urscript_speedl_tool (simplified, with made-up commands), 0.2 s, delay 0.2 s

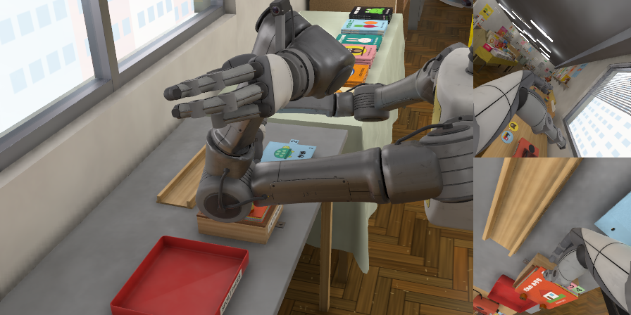R -40 747 1330, -33 19 -92, 6 98 18, 10, tips 15 32 134, 16 69 135, 7 47 81, -11 43 71. L -77 224 578, -97 8 -24, -22 23 95, 104, tips 9 10 133, 26 -112 135, 6 -113 135, -11 -44 71. Base. Camera 816, -3 47 88, 100 5 0

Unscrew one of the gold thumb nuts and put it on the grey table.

right: speedl(in_tool([-0.002, 0.000, 0.002, 0.00, 0.00, 0.00]), a=5)
right: rq_move(230)
right: set_thumb([0.000, 0.000, 0.000])
right: set_index([0.000, 0.000, 0.000])
right: set_middle([0.000, 0.000, 0.000])
right: set_ring([0.000, 0.000, 0.000])
left: speedl(in_tool([0.202, 0.079, -0.049, 0.78, -0.39, 1.78]), a=5)
left: rq_move(0)
left: set_thumb([0.000, 0.000, 0.000])
left: set_index([0.000, 0.000, 0.000])
left: set_middle([0.000, 0.000, 0.000])
left: set_ring([0.000, 0.000, 0.000])
set_base([0.000, 0.000, 0.00])
